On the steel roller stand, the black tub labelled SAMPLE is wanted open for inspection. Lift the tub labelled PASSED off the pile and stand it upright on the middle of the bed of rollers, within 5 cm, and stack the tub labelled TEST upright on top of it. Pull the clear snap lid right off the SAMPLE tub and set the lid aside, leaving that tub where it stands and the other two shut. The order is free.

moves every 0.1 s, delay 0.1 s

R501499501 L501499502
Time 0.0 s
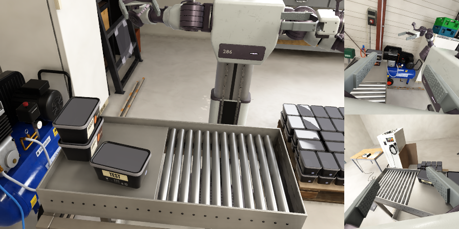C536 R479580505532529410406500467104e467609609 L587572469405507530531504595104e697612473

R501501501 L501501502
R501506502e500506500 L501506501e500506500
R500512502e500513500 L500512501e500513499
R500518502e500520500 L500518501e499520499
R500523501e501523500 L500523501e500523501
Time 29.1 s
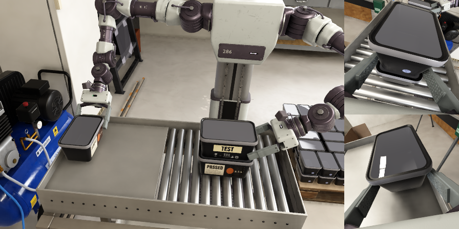C536 R427675467490550414401500511104e439589566 L564660423414551504508504600100e678607454

hold
hold
R501499501
L502499501
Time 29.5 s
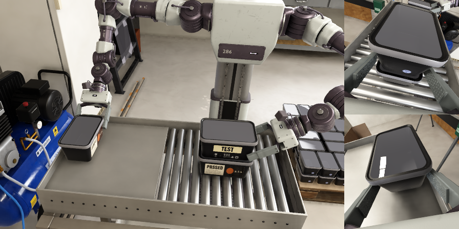C536 R427675467490550414401500511102e439588566 L564660423414551504508504600104e678607454

L506498500
L511496500
L516492502
L518486505
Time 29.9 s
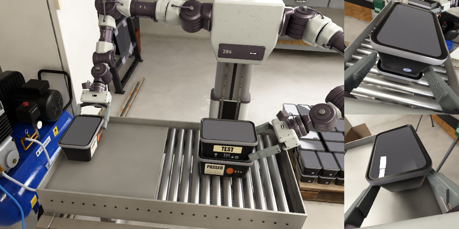C536 R426675467490550414401500511102e439589566 L565659423414551504508504600104e679607455

L519479509502499500500
L518471512503498500500
L511465517506497501500
L502460520510496502500e510482506
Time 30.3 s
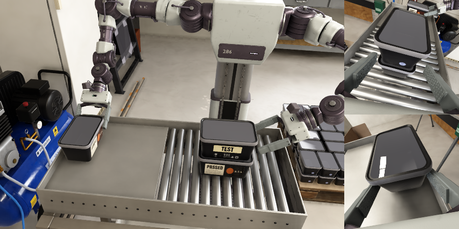C536 R427675467490550414401500511102e439589566 L572652425414551504506502600104e685603459

L490458522515494502500
L481458522518492502500
L470462522521490503500
L462467522523489503500
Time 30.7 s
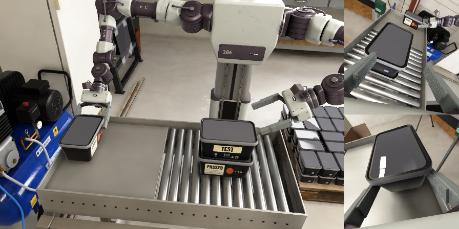C536 R427675467490550414401500511102e439589567 L570637433413549506498485599104e688597460

L455475522524488503500
L450480522525488504500
L446487523525488504500
L443492524525488504500e455506473
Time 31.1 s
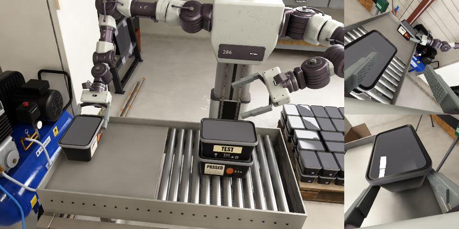C536 R426675467490550414401500511102e439589567 L553626441410544507484455588104e678596453

L440496524524488504500e446509473
L439499524524488504500e442513476
L439503523523488503500e439517479
L440506522522489503500e436519484
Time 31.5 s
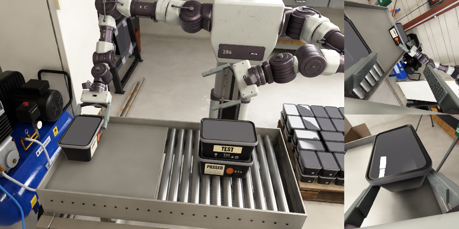C536 R426675467490550414401500511102e439589567 L530624451408538506474428565104e659599443

L440512520520490503500e436523489
L441515519518490503500
L441520517517491502500
L441522516516491502500
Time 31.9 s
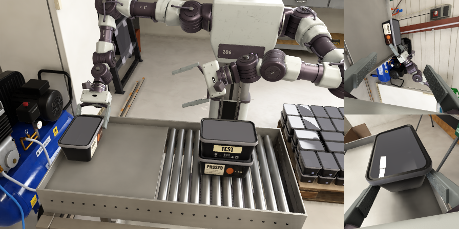C536 R426675467490550414401500511102e439589567 L506628459406535504469413539104e634607439

L442524515515492502500
L444523515514492502500
L451521514513493502500
L459518512511494502500e458521518
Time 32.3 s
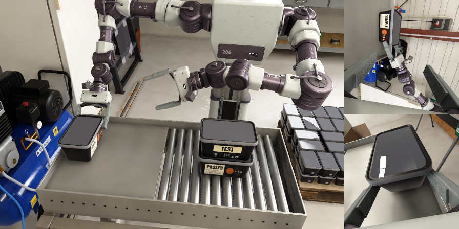C536 R426675467490550414401500511102e439589567 L483637465405532501468407516104e611620444

L469514508509495502500
L477511506506496501500
L488507503
L496502502501499500500
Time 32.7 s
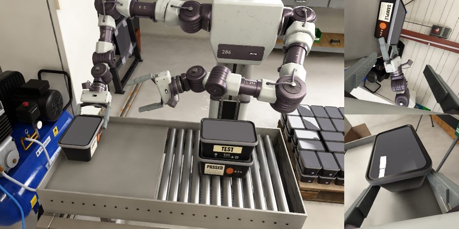C536 R426675467490550414401500511102e439589567 L469643470405531499469405501104e598626450

hold
hold
hold
R502496501 L500503500500500500460
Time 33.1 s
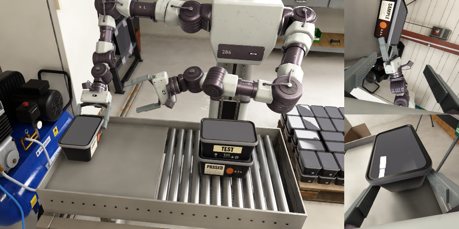C536 R426675467490550414401500511102e439589567 L468643470405531498469405500104e597627451

R503494501 L498507499500500500460
R508492503500498500500 L497512498500500500460
R515493504500496500500 L496514498499499500460
R523494507500494500500 L495517498500499500460
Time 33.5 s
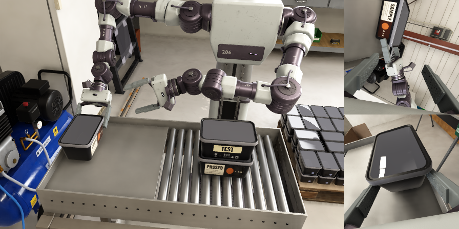C536 R427674467491550414401500511102e440588568 L467646469405531498469405499091e596628452

R528495508499492500500 L494519498500499500460
R529498509499491500500 L494520497500499500460
R527502508499492500500 L494518497500499501460
R520504506500495500500 L494519497500500501467
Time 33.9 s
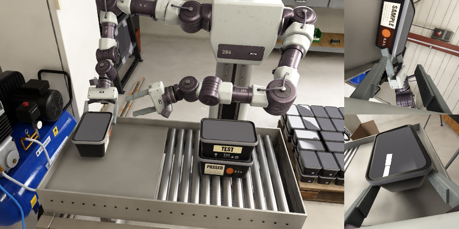C536 R437672470499550413400500501102e440586570 L464654468405531497469405499055e594632454

R513504504500497500500 L494519497
R506503502 L493518498
R503503501 L493516499500499500500
L494513500
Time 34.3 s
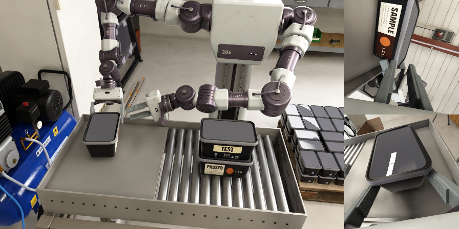C536 R442674471504550414400500496102e440586569 L461661467405531497469405499022e592636458

L497509501
L499503501
hold
hold
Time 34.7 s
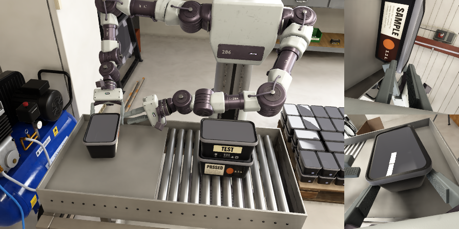C536 R442675471504550414400500496102e440587569 L458665467405531496469405499022e590638460

hold
hold
R501499501 L498500501
R502500501 L495501501
L491502500
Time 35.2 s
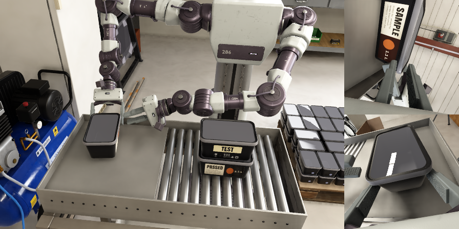C536 R442675471504550414400500496102e440587569 L458666467405531496469405499022e590638460

L490503500
R501499501 L490502500
L492502500
L494501500
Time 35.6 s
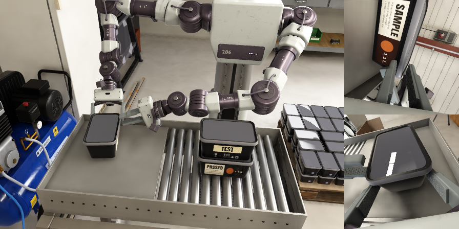C536 R442675471504550413400500496102e440587568 L453667466405531496469405499022e586637463

L495501501
L497501500
L497500501
hold
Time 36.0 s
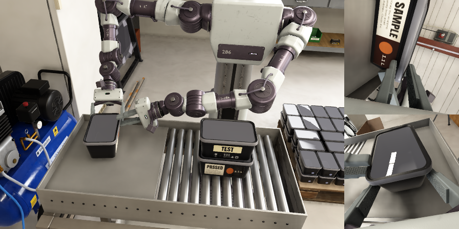C536 R442675471504550413400500496102e440587568 L451668466405531496469405499022e583637464

hold
hold
L501499501500500500478
hold
hold
